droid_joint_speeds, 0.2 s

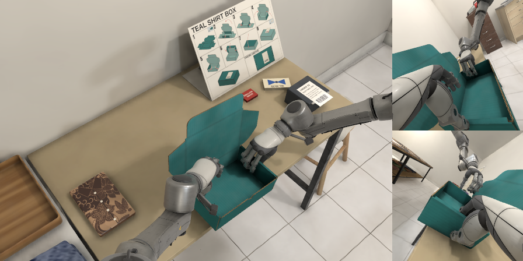R joints 52 50 -86 74 -12 40 64, 615 -116 35, 4 45 -89, 7 89 45, 11, tips 16 34 135, 25 60 135, 6 61 133, -11 64 131. L joints 78 58 -108 104 0 2 79, 613 79 131, 12 -23 -97, -38 89 -26, 73, tips 10 2 133, 25 -86 135, 6 -87 136, -11 -87 132. Torso joints 761. Base. Camera 151 529 1148, 49 -41 -77, -64 -77 1

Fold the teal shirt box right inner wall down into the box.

[0.00, -0.01, 0.00, -0.02, 0.00, 0.01, 0.00, 1.00, 0.022, -0.002, 0.002, -0.003, -0.011, -0.004, 0.000, 0.006, 0.004, 0.000, 0.000, 0.000, -0.52, -0.08, 0.57, 0.39, -0.13, -1.01, 0.19, 0.53, 0.005, -0.024, -0.002, 0.000, 0.000, 0.000, 0.000, 0.000, 0.000, 0.000, 0.000, 0.000, -0.001, 0.000, 0.000, 0.00]
